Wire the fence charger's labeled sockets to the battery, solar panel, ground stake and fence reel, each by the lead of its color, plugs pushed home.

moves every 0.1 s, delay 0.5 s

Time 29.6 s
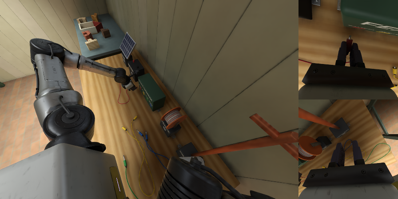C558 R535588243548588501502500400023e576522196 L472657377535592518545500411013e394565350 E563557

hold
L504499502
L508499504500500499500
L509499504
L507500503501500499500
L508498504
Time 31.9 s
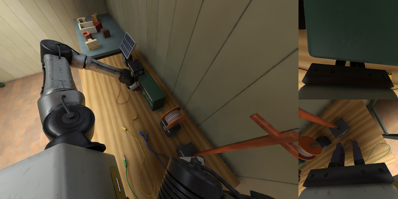C558 R535588243548588501502500400023e576522196 L478658378535592517545500411013e398567353 E563557

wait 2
L499500500
hold
L498496499
L495487498e488497493
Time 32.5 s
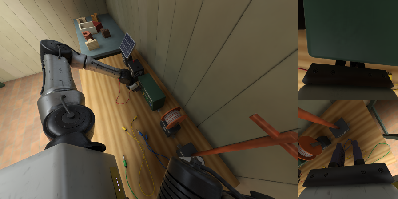C558 R535588243548588501502500400023e576522196 L478658378535592518545500411015e397567353 E563557

L490481500500497500500
L487482504500491499500
L484488509500485500500
L484493513500482500500
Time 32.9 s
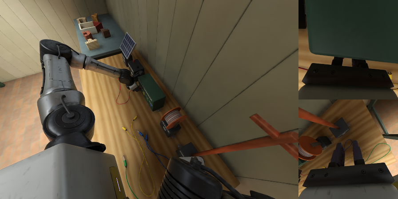C558 R535588243548588501502500400023e576522196 L477657378535592518545500411023e397567353 E563557

L484497515500481500500
L484498516500480500500
L484498515500480500500
L484498515500480500500
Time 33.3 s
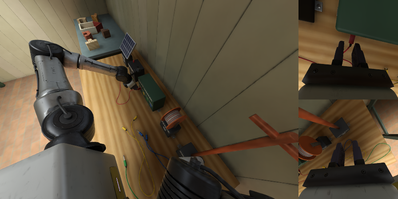C558 R535588243548588501502500400023e576522197 L471650380532592523558500419023e391565348 E563557

L484498515500480500500
L483499515500480500500e496504497
L483499515500481500500
L483500515500481501500
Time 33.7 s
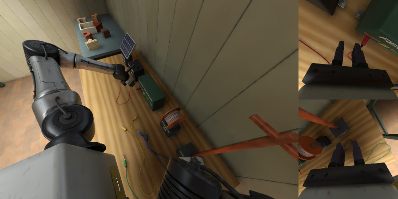C558 R535588243548588501502500400023e576522197 L465649386526592530577500436023e388564346 E563557

L484501515500480501500
L485501515500480500500
L483502514500480500500
L483503514500480500500
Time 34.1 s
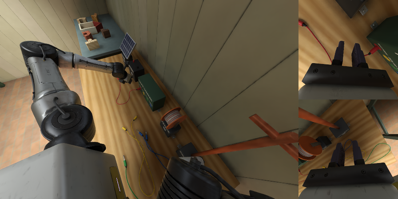C558 R535588243548588501502500400023e576522197 L457648393515592537593500464023e387565345 E563557

L483503514500480500500
L484503514500481500500
L484504514500481501500
L484506514500480500500
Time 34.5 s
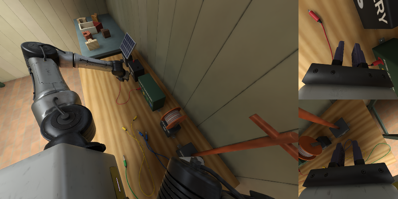C558 R535588243548588501502500400023e576522196 L451649398505592539599500489023e388565346 E563557

L483506513500480500500
L483506513500480500500
L483506513500481500500
L484506513500481500500e507506506
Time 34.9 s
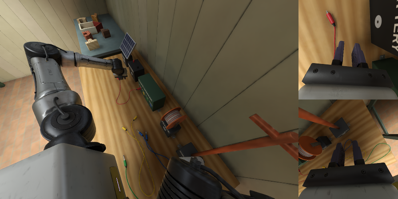C558 R535588243548588501502500400023e576522196 L444651405492592538598500521023e389566347 E563557

L484506513500481501500e507507506
L486506512500482500500
L488505510500485500500
L490503507500489500500
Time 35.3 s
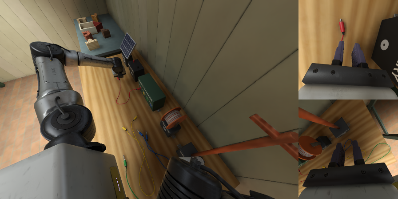C558 R535588243548588501502500400023e576522196 L436653411481592534588500548023e392567350 E563557

L495502504500493500500
L498501502
hold
hold
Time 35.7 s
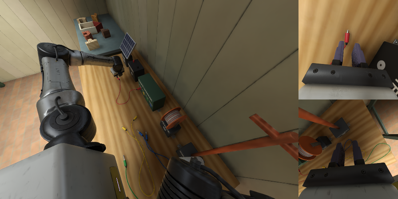C558 R535588243548588501502500400023e576522196 L431656416473592528573500568023e395569352 E563557

L501507500500502500500
L501516499500503500500
L501523499500503500500
L501525499
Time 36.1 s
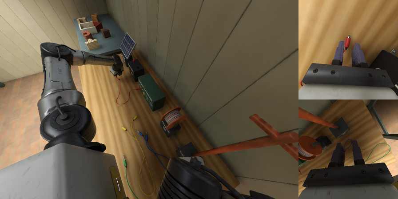C558 R535588243548588501502500400023e576522196 L430656416472592527570500571023e397570352 E563557

L501520500501501500500
L501514499
L500507500
hold
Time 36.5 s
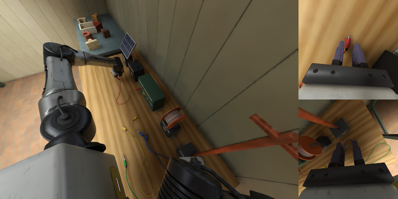C558 R535588243548588501502500400023e576522196 L430663416473592528573500569023e399571354 E563557

hold
L499501500500500500477
hold
hold
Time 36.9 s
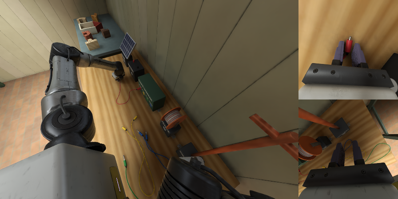C558 R535588243548588501502500400023e576522196 L430668416473592529573500568023e402572356 E563557

hold
hold
hold
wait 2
L501500501
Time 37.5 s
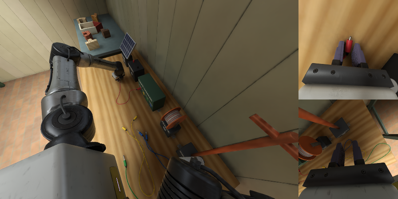C558 R535588243548588501502500400023e576522197 L430668416473592529573500568017e402572356 E563557

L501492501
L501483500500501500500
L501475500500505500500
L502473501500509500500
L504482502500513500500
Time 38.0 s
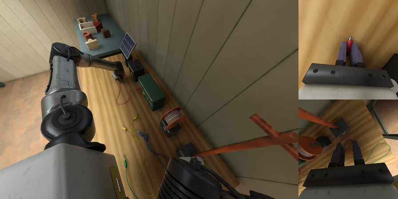C558 R535588243548588501502500400023e576522197 L430668416473592529573500568013e402572356 E563557

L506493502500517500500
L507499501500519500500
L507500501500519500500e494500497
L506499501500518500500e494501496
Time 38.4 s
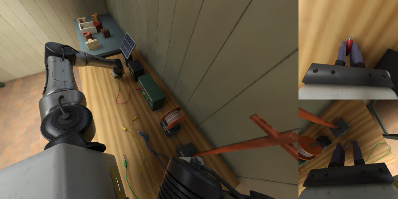C558 R535588243548588501502500400023e576522196 L431659416475592531578500563014e397569353 E563557

L506499501500518500500
L506499501500519500500
L507499501500519500500
L507499501500519500500
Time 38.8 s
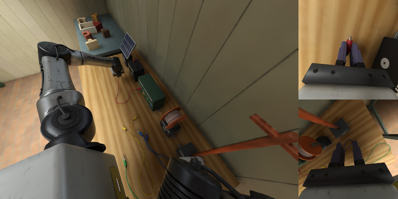C558 R535588243548588501502500400023e576522196 L434657417484592536591500541013e395568351 E563557

L507500501500518500500
L506500500500518500500
L506499500500519500500
L506499500500519500500
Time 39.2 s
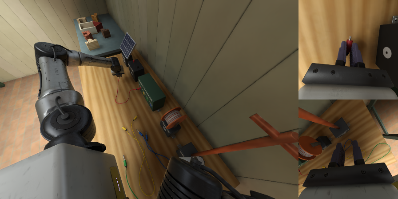C558 R535588243548588501502500400023e576522196 L437656417496592539599500511013e393568350 E563557

L506499501500518500500
L507499501500518500500
L507499500500519500500
L507499500500519500500e498502499
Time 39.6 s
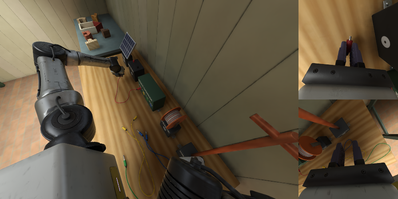C558 R535588243548588501502500400023e576522196 L439656417505592539599500487013e392567349 E563557

L506499500500519500500e498504499
L506499500500519500500
L506499499500519500500
L506499499500519500500
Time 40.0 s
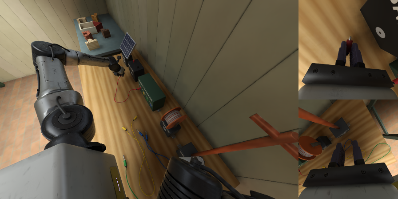C558 R535588243548588501502500400023e576522196 L442656417516592536591500458013e392567349 E563557

L506499499500519500500
L507499500500519500500
L507500500500518500500
L508501500500518500500
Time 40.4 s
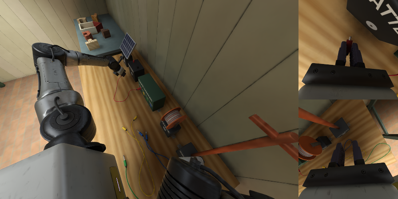C558 R535588243548588501502500400023e576522197 L444656417524592531578500437013e392568349 E563557

L509502502500516500500
L512504505500510500500
L513507506
L510505504
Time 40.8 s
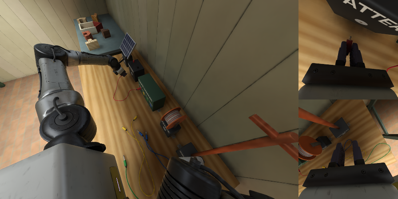C558 R535588243548588501502500400023e576522197 L447656417532592523558500419013e393570350 E563557

hold
hold
hold
L504500502500501500500
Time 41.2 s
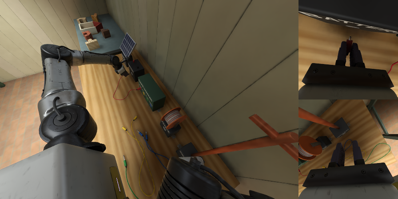C558 R535588243548588501502500400023e576522197 L452658419535592517545500411013e397571353 E563557

L507500504
L508500505
L507499504
L508498504501500499500
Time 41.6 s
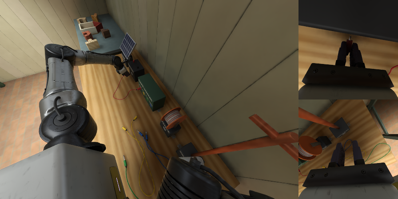C558 R535588243548588501502500400023e576522197 L453658419535592518545500411013e398572353 E563557

L510497506502500498500
L511496507502500497500
L512495507502499496500
L514494508
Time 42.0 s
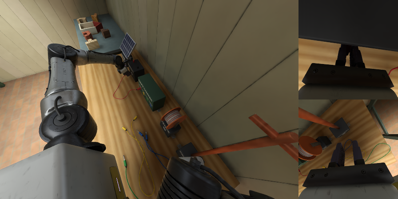C558 R535588243548588501502500400023e576522197 L456658420535592517544500410013e401572355 E563557

L515494509
L515494509503500496500
hold
hold
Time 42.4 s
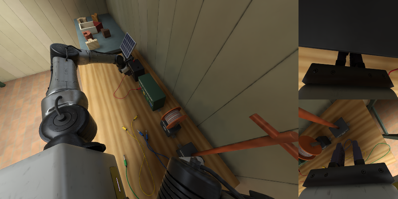C558 R535588243548588501502500400023e576522197 L457658421536592517544500410013e403572356 E563557

L510496506502500497500
L505497504502500499500
L501498502501500500500
L499499500
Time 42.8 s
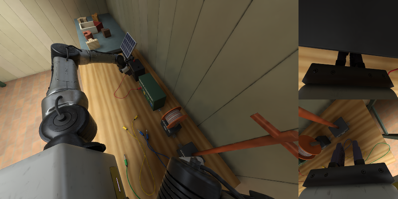C558 R535589243547588501502500400023e576522197 L458658421536592517545499411013e403572356 E563557

L499500500500500500500
hold
hold
hold
hold
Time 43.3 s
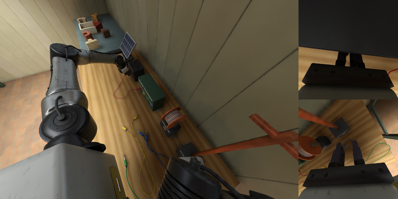C558 R535588243548588501502500400023e576522197 L457658421535592517545500411013e402572356 E563557

L498500500500500500510
hold
hold
hold
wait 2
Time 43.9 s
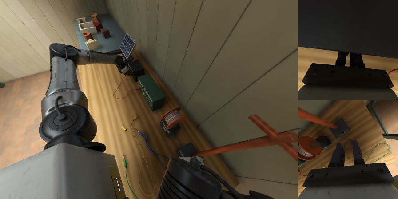C558 R535588243548588501502500400023e576522197 L457658421535592517545500410013e402572355 E563557

L499495499
L495487497
L494482492500497500500
L496481483500492500500e477495484
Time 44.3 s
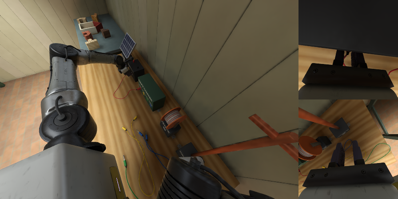C558 R535588243548588501502500400023e576522197 L456658421535592517545500411023e402572355 E563557

L499486475500487500500e475495484
L502491470500483500500
L504495468500481500500
L504497467500481500500
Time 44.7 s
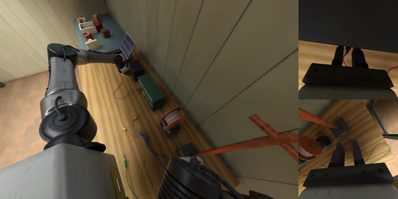C558 R535588243548588501502500400023e576522197 L455653419535592518546500411023e397571353 E563557

L504498467500481499500
L504499467500480499500
L504500467499480500500
L504501467499481500500
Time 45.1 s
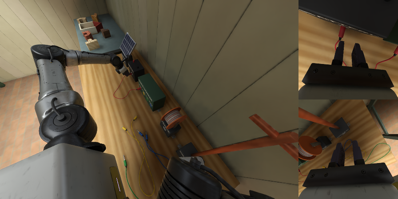C558 R535588243548588501502500400023e576522197 L455649409530592525562501422023e389568347 E563557

L504503468500481500500e496505497
L504505468500481500500e498508499
L504506467499480500500
L504507466499480500500
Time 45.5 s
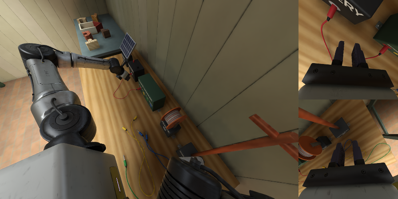C558 R535588243548588501502500400023e576522197 L456648395523592532581500442023e385565343 E563557

L504509467500481500500
L503510466500481500500
L503509467500481500500
L503509469500482500500
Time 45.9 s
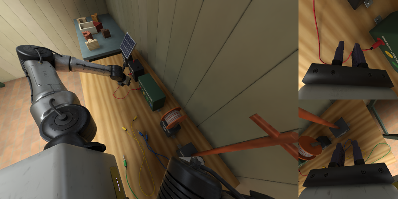C558 R535588243548588501502500400023e576522197 L458650380511592537595500470023e384568343 E563557

L503508475500485500500
L502505482499490500500
L501503489499494500500
hold
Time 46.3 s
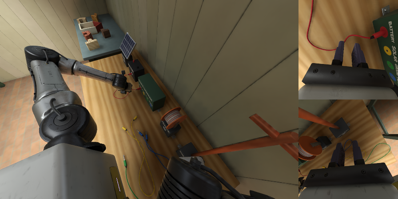C558 R535588243548588501502500400023e576522197 L459653367502592539600500494023e389570347 E563557

L500500499500499500500
hold
hold
B500497500
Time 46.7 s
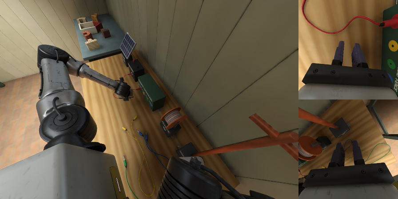C558 R535588243548588501502500400023e576522197 L460656358495592539599500513023e394571351 E563557

B500489500
B500478500
B500467499
B500456499
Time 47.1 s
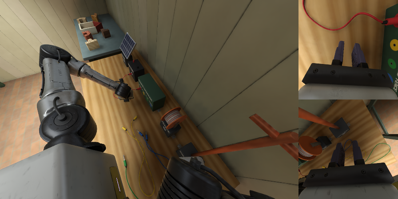C558 R535588243548588501502500400023e576522196 L460656357494592539599500515023e394571351 E563557

B500447499
B500440499
B500435499
B501433499
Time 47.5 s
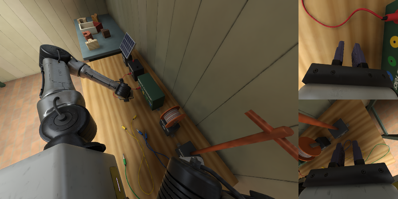C557 R535588243548588501502500400023e577522194 L460656357494592539599500515023e395571349 E563557

B501432499
B500433499
B500437499
B500443499
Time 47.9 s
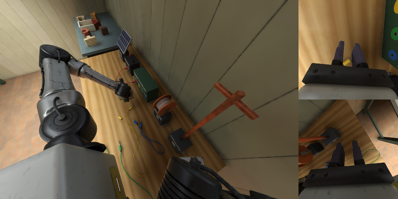C558 R535588243548588501502500400023e577522193 L460656357494592539599500515023e396571348 E563557

L500500502 B500451499
B501460499
B501471499
B500482500
